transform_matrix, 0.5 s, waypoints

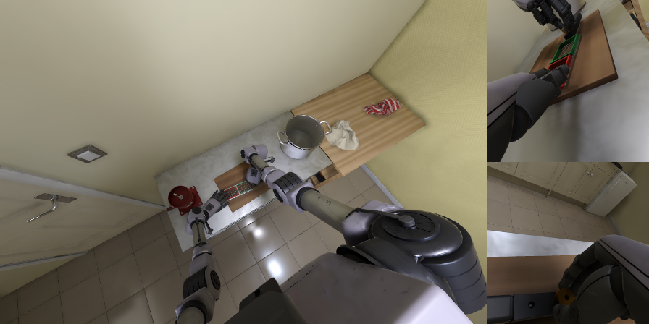R 379 -223 50, 0 0 -100, -72 70 0, 18, tips 15 31 124, 22 64 125, 5 64 125, -11 40 64, -27 38 58. L 373 44 -8, 7 -14 -99, -37 91 -15, 29, tips 55 -104 74, 30 -143 97, 5 -153 102, -20 -144 97, -44 -120 88. Base. Head -32 69. Camera 208 -30 1006, 31 -19 -93, -53 -85 0
right matrix: -0.697 -0.717 0.005 0.379 -0.717 0.697 0.002 -0.223 -0.005 -0.002 -1.000 0.050; gripper: 0.018; thumb: 0.015 0.031 0.124; index: 0.022 0.064 0.125; middle: 0.005 0.064 0.125; ring: -0.011 0.040 0.064; little: -0.027 0.038 0.058
left matrix: -0.925 -0.374 0.069 0.373 -0.380 0.915 -0.136 0.044 -0.013 -0.152 -0.988 -0.008; gripper: 0.029; thumb: 0.055 -0.104 0.074; index: 0.030 -0.143 0.097; middle: 0.005 -0.153 0.102; ring: -0.020 -0.144 0.097; little: -0.044 -0.120 0.088
base: 0.000 0.000 0.000
head: -0.557 1.201

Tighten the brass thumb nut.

right matrix: -0.972 -0.237 0.002 0.377 -0.237 0.972 -0.004 -0.220 -0.001 -0.004 -1.000 0.050; gripper: 0.002; thumb: 0.018 0.063 0.110; index: 0.021 0.048 0.120; middle: 0.005 0.049 0.119; ring: -0.011 0.040 0.059; little: -0.027 0.038 0.054
left matrix: -0.923 -0.383 0.039 0.369 -0.385 0.919 -0.089 0.049 -0.002 -0.097 -0.995 -0.015; gripper: 0.014; index: 0.030 -0.144 0.096; middle: 0.005 -0.130 0.121; ring: -0.021 -0.144 0.097; little: -0.044 -0.122 0.085
